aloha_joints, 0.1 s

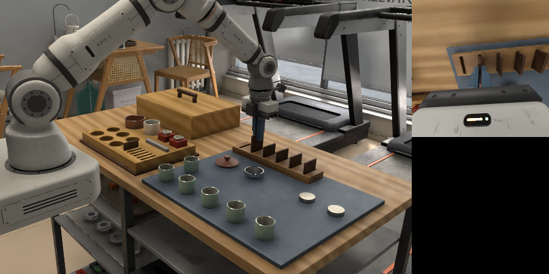R joints 16 49 81 0 50 -14, 671 -177 80, 1 0 -100, -3 -100 0, 5. Torso joints 504. Base. Camera -321 -987 554, 64 68 -35, 73 -68 2
[0.282, 0.849, 1.412, -0.001, 0.874, -0.246, 0.04, 0.504, 0.000, 0.000, 0.000]

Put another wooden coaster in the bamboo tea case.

[0.275, 0.787, 1.446, -0.002, 0.904, -0.239, 0.00, 0.505, 0.000, 0.000, 0.000]
